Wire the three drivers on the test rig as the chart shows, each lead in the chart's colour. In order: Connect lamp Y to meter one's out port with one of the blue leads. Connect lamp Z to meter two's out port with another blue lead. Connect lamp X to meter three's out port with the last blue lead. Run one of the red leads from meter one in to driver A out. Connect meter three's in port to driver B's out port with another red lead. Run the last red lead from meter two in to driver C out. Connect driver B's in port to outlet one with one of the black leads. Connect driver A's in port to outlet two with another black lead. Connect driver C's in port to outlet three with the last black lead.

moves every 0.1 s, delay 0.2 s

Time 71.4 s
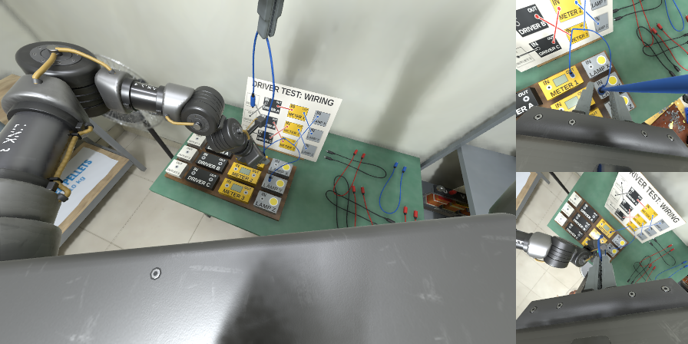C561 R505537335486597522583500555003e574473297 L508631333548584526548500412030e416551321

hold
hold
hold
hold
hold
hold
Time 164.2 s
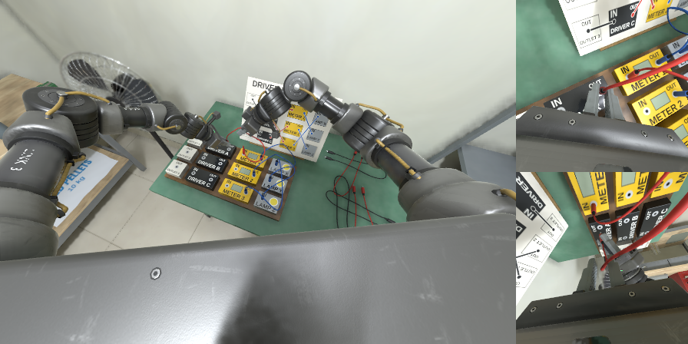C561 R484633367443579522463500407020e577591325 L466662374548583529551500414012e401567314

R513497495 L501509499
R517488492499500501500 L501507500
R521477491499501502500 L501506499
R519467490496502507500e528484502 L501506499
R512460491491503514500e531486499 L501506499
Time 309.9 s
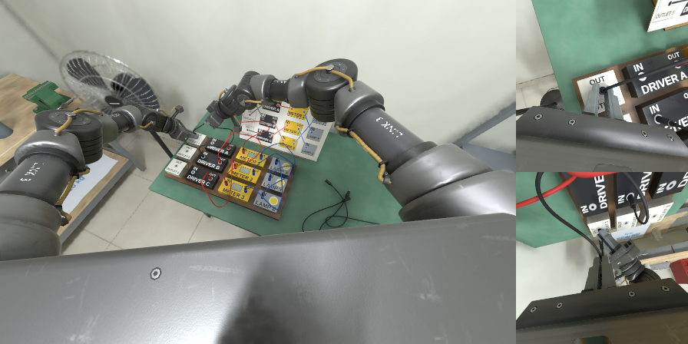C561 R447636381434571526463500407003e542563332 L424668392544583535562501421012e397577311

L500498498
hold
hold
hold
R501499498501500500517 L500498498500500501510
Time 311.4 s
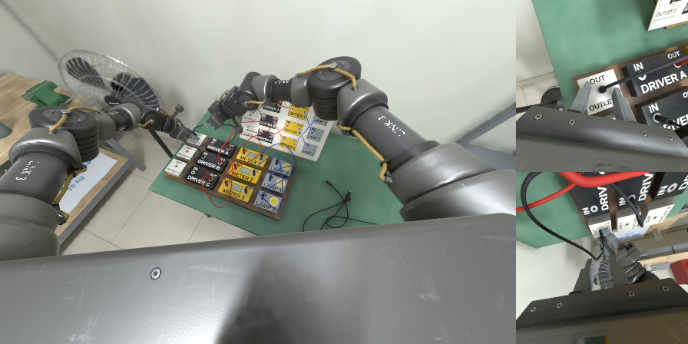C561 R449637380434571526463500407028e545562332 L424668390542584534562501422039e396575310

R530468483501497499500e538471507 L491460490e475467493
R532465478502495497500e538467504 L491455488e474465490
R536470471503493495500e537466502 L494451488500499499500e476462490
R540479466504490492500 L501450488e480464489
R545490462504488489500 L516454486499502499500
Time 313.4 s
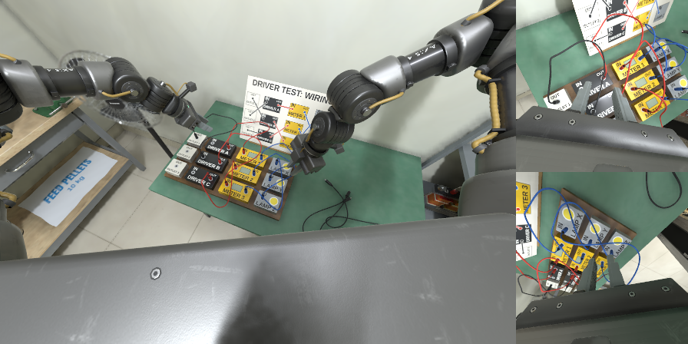C561 R533632318476597501536510407020e601531327 L452630371547584526548500412039e384544308

R533543472499496490500e505549501
R530545472501495491500e504554499
R526546472502496493500e504556495
R522542474503496494500e501552493
R516532480503497496500e502540492
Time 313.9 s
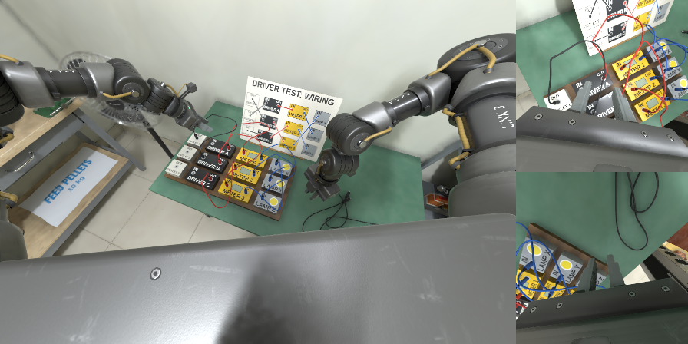C561 R551653304493600496546500411020e605553327 L452631371547584526548500412039e384544307

R510522486503497497500e503531493
R505510494e503518494
Re501507498
hold
hold
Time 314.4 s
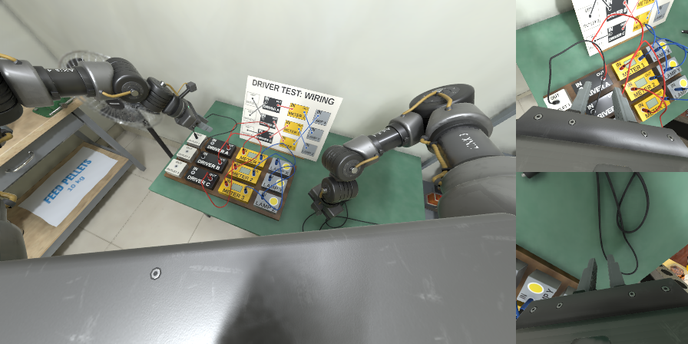C561 R558667295500600500551500414020e607572324 L452630371547584526548500412039e384544308

R500500499
hold
hold
R500501499
hold
hold
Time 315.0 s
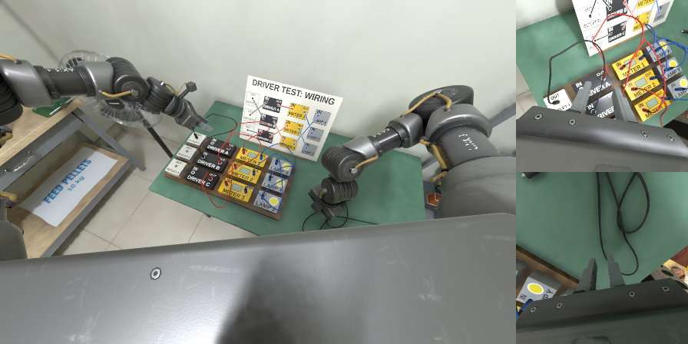C561 R558667295500600500550500414020e607572324 L452630371547584526548500412039e384544307

hold
R500509499
R500519499
R501527499500501500500
R502530499
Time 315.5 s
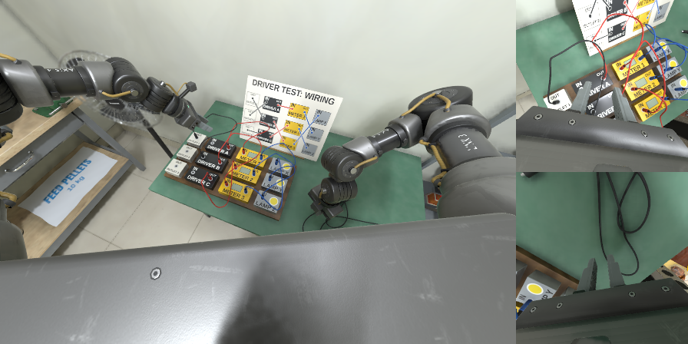C561 R558669296500600500550500414020e607573323 L452630371547584526548500412039e384544307

R501526499
R501518499
R500511500
R500506499
R500503499
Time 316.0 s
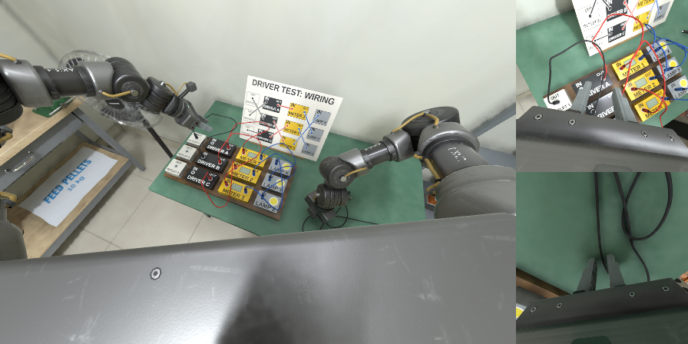C561 R558681295500600500550500413020e608583319 L452630371547584526548500412039e384544307

hold
hold
R500499499500500500480
hold
hold
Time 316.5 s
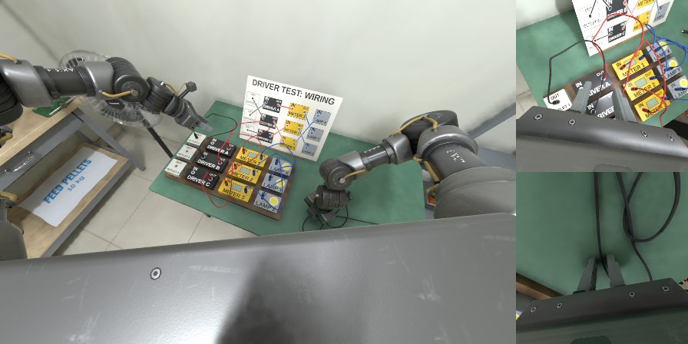C561 R558683295500600500550500413020e609584318 L452630371547584526548500412039e384544307

hold
hold
hold
hold
hold
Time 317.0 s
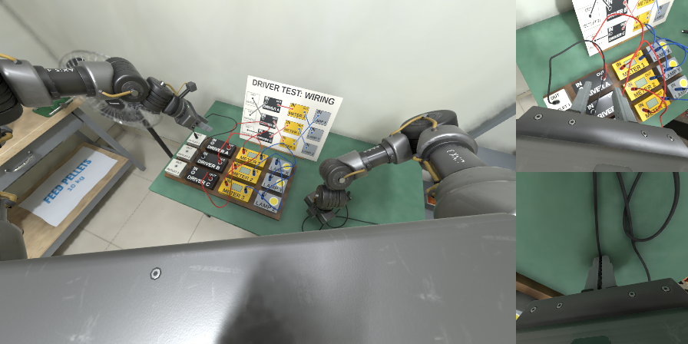C561 R558683295500600500550500413003e609584318 L452630371547584526548500412039e384544307

R501498499 L505496497500499500500
R501494499 L512492494500497500500
R502489500499500500500 L522485489500495500500
R503485501 L529480484500493500500
R505480501497499499500e500480507 L533477482500492500500e511483504
R507475502496499499500e501474508 L532477482500491500500
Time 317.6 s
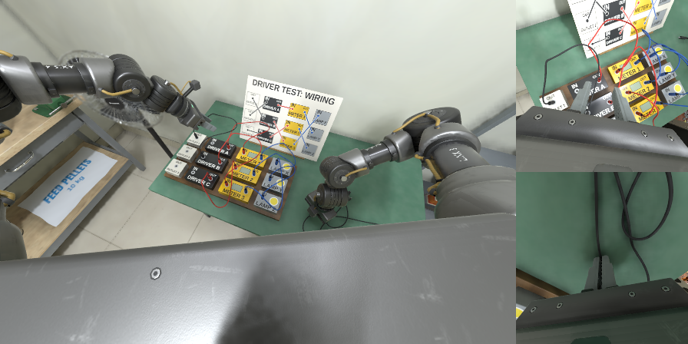C561 R559680296500600499550499413003e609583319 L458626368546584528553500415039e385543308

R509469504494499498500 L525482486501493500500
R511464505493499498500 L516489490501496499500
R513457507491500499500 L508494495
R515453508490501499500
R518447511489502500500
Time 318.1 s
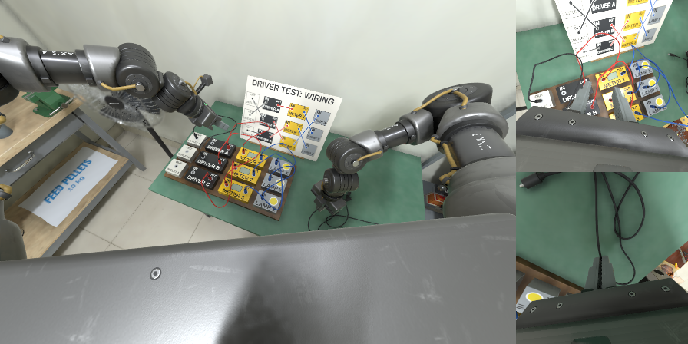C561 R563665298502600491551491415003e611569322 L470618362543583534562500422039e389536310

R520444512489502502500
R521443513489503504500e534453476
R521444513489504506500
R520445513490505508500
R518447513492506509500 L500499499
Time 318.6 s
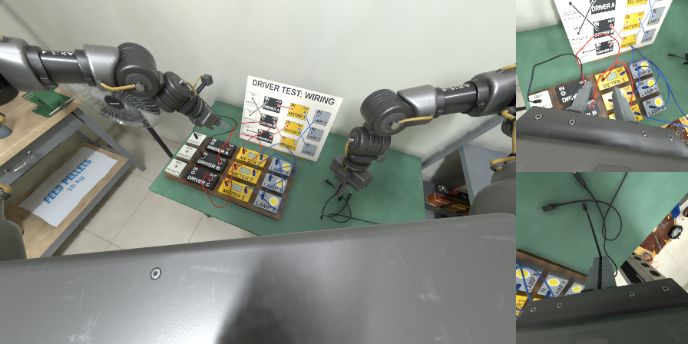C561 R572638304498596473548477416003e625547315 L470618361543583534562500421039e390536310

R516448514494506511500e523471468
R514450513495506513500e521474468
R511451512496505515500
R508454509498503516500e518489471
R505454508500501517500e514488474
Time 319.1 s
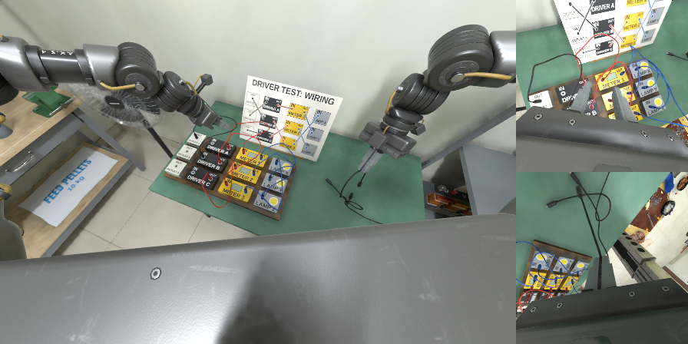C561 R580611311477590463544476414003e640531298 L470618362543583534562500421039e390536310

R503454507502499518500e512490476
R500452506504496518500e510494480
R498450505506494518500e508491481
R497450504507492517500e505487484
R496452503508492517500e503488486
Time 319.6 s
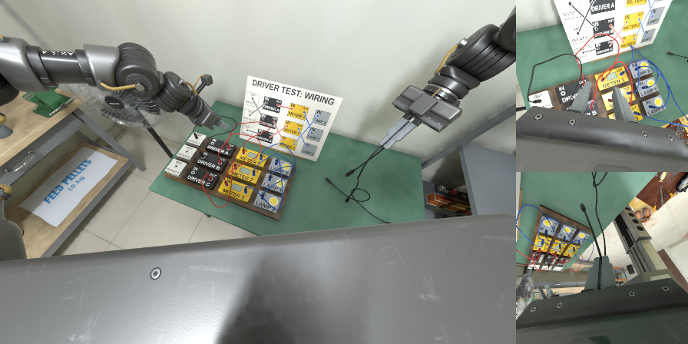C561 R582587315452580465551493414003e647527285 L470618362543583534562500421039e390536310

R496456502508492515500e502491490
R496458502509492513500e500488491
R496462502509492511500e498485493
R496466501508492510500e497485494
R496471501507493508500
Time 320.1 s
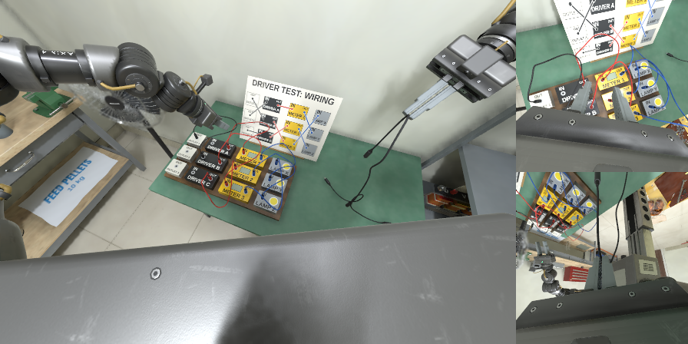C561 R580564317437571468561520423003e648521278 L470618362543583534562500421039e390536310

R497477501506495506500
R498485501505497504500
R500491500503498502500
R500496500
hold
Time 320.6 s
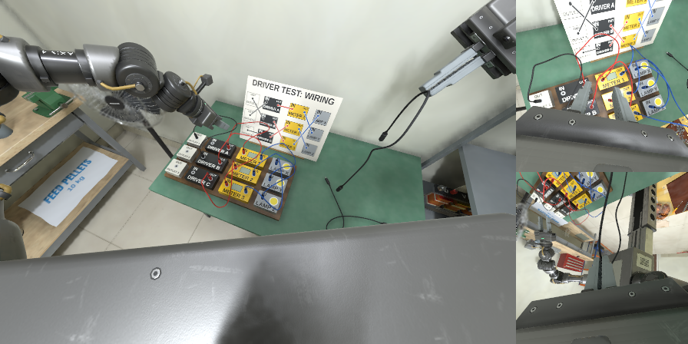C561 R579553318432567469564534431003e648516277 L470618362543583534562500421039e390536310

hold
hold
hold
hold
hold
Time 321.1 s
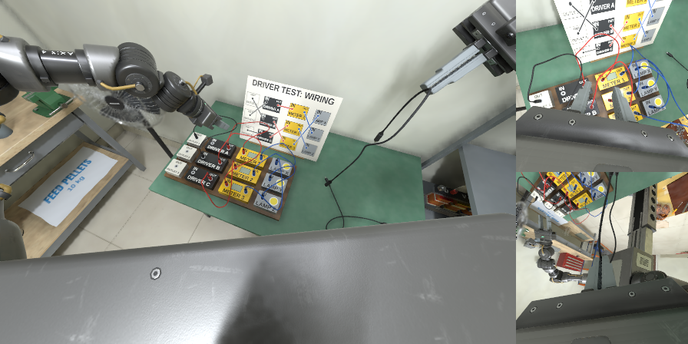C561 R579552318432567469565535432003e647515277 L470618362543583534562500421039e390536310

hold
hold
hold
hold
hold
